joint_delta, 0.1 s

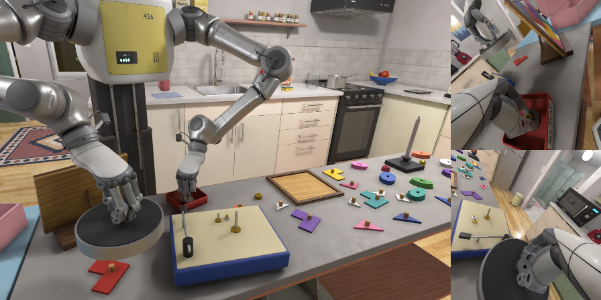R joints 42 71 -56 111 -128 48 -143, 565 -270 179, 0 0 -100, 94 35 0, 29, tips 15 29 134, 25 73 135, 6 75 135, -11 69 131. L joints 69 32 -130 114 -17 -45 106, 391 1 29, 0 0 -100, -55 83 0, 4, tips 16 -36 135, 17 -64 136, 7 -49 68, -11 -47 60. Torso joints 847. Camera 1049 -419 504, -69 62 -37, 66 75 3

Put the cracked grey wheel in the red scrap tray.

R500501501501500501501485t496535487i498477492m501486494r500500500 L507504500513505495497501t500501500i500499500m500500500r500500500
